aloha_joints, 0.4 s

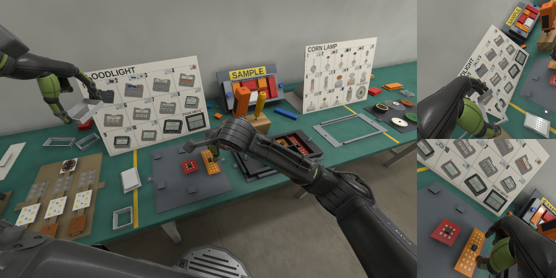R joints 58 11 -66 109 33 -91 50, 433 76 55, 0 0 -100, 87 49 0, 26, tips 15 18 124, 15 75 125, 6 44 74, -10 41 66, -21 39 59. L joints 25 81 22 125 89 -103 32, 341 383 273, -1 0 -100, -100 0 1, 74, tips 15 -3 125, 23 -92 126, 6 -92 125, -10 -43 56, -22 -42 51. Torso joints 344. Base. Head 12 48. Camera 98 19 507, 65 14 -74, 21 -98 0
[0.435, 1.413, 0.378, 2.188, 1.545, -1.798, 0.567, 0.77, 0.015, -0.003, 0.125, 0.023, -0.092, 0.126, 0.006, -0.092, 0.125, -0.010, -0.043, 0.056, -0.022, -0.042, 0.051, 1.018, 0.187, -1.160, 1.908, 0.581, -1.591, 0.871, 0.27, 0.015, 0.018, 0.124, 0.015, 0.075, 0.125, 0.006, 0.044, 0.074, -0.010, 0.041, 0.066, -0.021, 0.039, 0.059, 0.344, 0.000, 0.000, 0.000, 0.210, 0.839]

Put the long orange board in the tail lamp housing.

[0.435, 1.413, 0.378, 2.187, 1.545, -1.798, 0.567, 0.62, 0.015, -0.013, 0.125, 0.023, -0.089, 0.127, 0.006, -0.084, 0.125, -0.010, -0.042, 0.056, -0.021, -0.041, 0.052, 0.992, 0.185, -1.182, 1.900, 0.550, -1.568, 0.878, 0.15, 0.015, 0.025, 0.124, 0.015, 0.067, 0.125, 0.007, 0.044, 0.075, -0.010, 0.040, 0.065, -0.021, 0.039, 0.059, 0.344, 0.000, 0.000, 0.000, 0.211, 0.839]
